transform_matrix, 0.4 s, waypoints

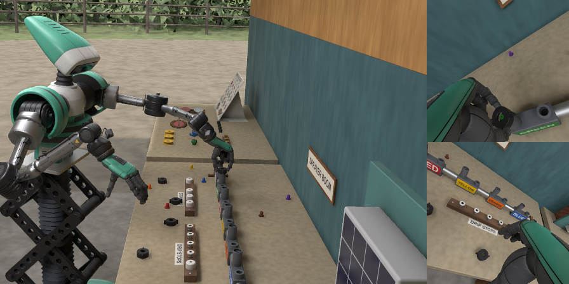R 450 -443 1029, 0 0 -100, 100 1 0, 96, tips 15 -12 123, 21 106 124, 4 106 125, -13 107 122, -28 104 102. L 662 86 964, 1 1 -100, -90 -43 -1, 19, tips 15 -22 124, 15 -67 125, 7 -45 62, -10 -43 56, -22 -42 51. Base. Camera 962 -1809 1632, -17 94 -28, 98 19 4
right matrix: -0.009 1.000 0.000 0.450 1.000 0.009 0.003 -0.443 0.003 0.000 -1.000 1.029; gripper: 0.096; thumb: 0.015 -0.012 0.123; index: 0.021 0.106 0.124; middle: 0.004 0.106 0.125; ring: -0.013 0.107 0.122; little: -0.028 0.104 0.102
left matrix: 0.430 -0.903 0.006 0.662 -0.903 -0.430 0.007 0.086 -0.003 -0.009 -1.000 0.964; gripper: 0.019; thumb: 0.015 -0.022 0.124; index: 0.015 -0.067 0.125; middle: 0.007 -0.045 0.062; ring: -0.010 -0.043 0.056; little: -0.022 -0.042 0.051
base: 0.000 0.000 0.000

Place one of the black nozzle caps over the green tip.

left matrix: 0.430 -0.903 0.007 0.663 -0.903 -0.430 0.006 0.086 -0.003 -0.009 -1.000 0.955; gripper: 0.004; thumb: 0.017 -0.040 0.120; index: 0.018 -0.051 0.120; middle: 0.007 -0.044 0.063; ring: -0.011 -0.042 0.056; little: -0.021 -0.041 0.051
